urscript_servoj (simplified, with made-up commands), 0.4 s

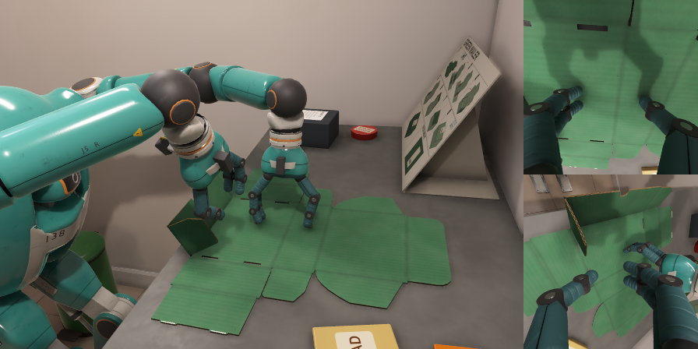R joints 128 67 -76 85 122 -77 -30, 579 -95 976, 3 48 -88, 21 85 48, 36, tips 0 -27 146, 12 26 147, -12 26 147. L joints 126 36 -80 52 107 -88 -137, 644 28 870, -3 -16 -99, 100 -1 -3, 80, tips 0 50 145, 12 -47 147, -12 -48 147. Torso joints 330. Base. Camera 829 -660 1321, -28 85 -44, 96 28 -7
right: servoj([2.2354, 1.1636, -1.3258, 1.4772, 2.1336, -1.3454, -0.5189])
right: rq_move(183)
right: set_thumb([0.000, -0.027, 0.146])
right: set_index([0.012, 0.026, 0.147])
right: set_middle([-0.012, 0.026, 0.147])
left: servoj([2.2030, 0.6263, -1.3967, 0.9009, 1.8613, -1.5379, -2.3837])
left: rq_move(93)
left: set_thumb([0.000, 0.050, 0.145])
left: set_index([0.012, -0.047, 0.147])
left: set_middle([-0.012, -0.048, 0.147])
set_torso([0.330])
set_base([0.000, 0.000, 0.0000])

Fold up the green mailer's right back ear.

right: servoj([2.0625, 1.2044, -1.2412, 1.2475, 2.2056, -1.3323, -1.0625])
right: set_index([0.012, 0.025, 0.147])
left: servoj([2.1828, 0.6139, -1.4017, 0.8836, 1.8612, -1.5295, -2.4001])
left: rq_move(88)
left: set_thumb([0.000, 0.052, 0.146])
left: set_index([0.012, -0.047, 0.148])
set_torso([0.329])
set_base([0.000, 0.000, 0.0001])
